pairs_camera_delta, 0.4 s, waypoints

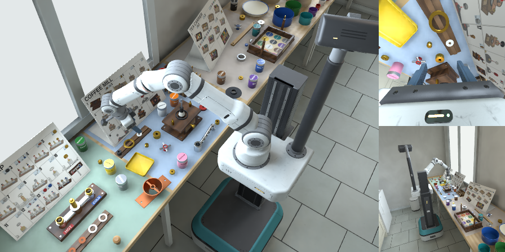R -257 -3 1629, 36 41 84, -48 -69 55, 70. Base. Camera 1410, 0 -62 -78

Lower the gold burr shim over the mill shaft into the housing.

position x=-42 y=+42 z=+17 rotation rx=+1.9 ry=+6.1 rz=+1.5 | base forward=+0 left=+0 turn_left=+0.0
